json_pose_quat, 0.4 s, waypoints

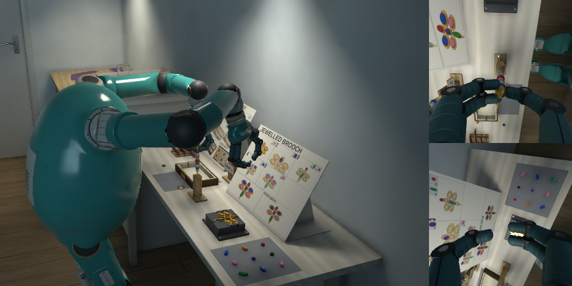R 420 -336 269, 33 -7 -94, -90 -32 -29, 22, tips 0 -20 130, 12 19 131, -12 19 130. L 376 7 192, 0 0 -100, -100 3 0, 4, tips 0 14 129, 12 -8 130, -12 -5 130. Base. Camera -249 -1582 846, 38 86 -34, 92 -39 2
{"right": {"position": [0.420, -0.336, 0.269], "rotation": [0.067, -0.797, 0.580, -0.155], "gripper": 0.022, "thumb": [0.000, -0.020, 0.130], "index": [0.012, 0.019, 0.131], "middle": [-0.012, 0.019, 0.130]}, "left": {"position": [0.376, 0.007, 0.192], "rotation": [0.002, 0.697, -0.717, 0.000], "gripper": 0.004, "thumb": [0.000, 0.014, 0.129], "index": [0.012, -0.008, 0.130], "middle": [-0.012, -0.005, 0.130]}, "base": [0.000, 0.000, 0.000]}

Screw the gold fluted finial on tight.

{"right": {"index": [0.012, 0.019, 0.130]}, "left": {"position": [0.376, 0.007, 0.193], "rotation": [0.002, 0.417, -0.909, 0.002], "gripper": 0.000, "thumb": [0.000, 0.005, 0.124], "index": [0.012, -0.001, 0.127], "middle": [-0.012, -0.003, 0.129]}}
